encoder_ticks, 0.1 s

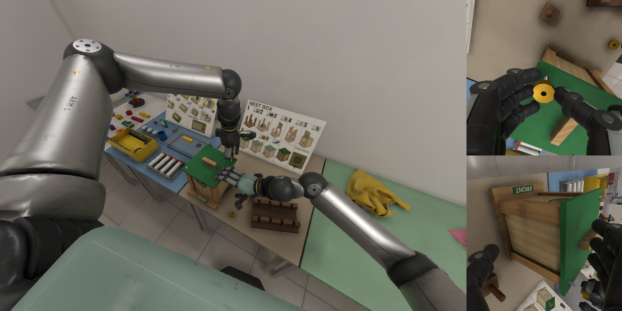R joints 41 24 -61 113 -52 -28 62, 435 151 180, 17 77 -61, 12 60 79, 109, tips 0 -64 145, 23 62 147, 0 62 147, -23 62 147. L joints 108 34 -113 101 -73 9 164, 555 189 227, 7 1 -100, -99 -15 -7, 20, tips 0 19 144, 23 -13 145, 0 -19 147, -23 -12 145. Torso joints 804. Base. Head 20 48. Camera 129 27 728, 62 22 -75, 34 -94 0
2517,2317,1352,3337,1459,1727,2748,109,0,-64,145,23,62,147,0,62,147,-23,62,147,3280,2437,761,3193,1212,2146,3916,20,0,19,144,23,-13,145,0,-19,147,-23,-12,145,804,0,0,2048,2271,2597

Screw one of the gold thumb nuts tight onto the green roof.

2516,2313,1350,3332,1464,1726,2742,109,0,-64,144,23,62,147,0,62,147,-23,62,147,3279,2440,761,3198,1215,2141,3921,5,0,13,141,23,-12,145,0,-9,144,-23,-12,145,804,0,0,2048,2272,2597
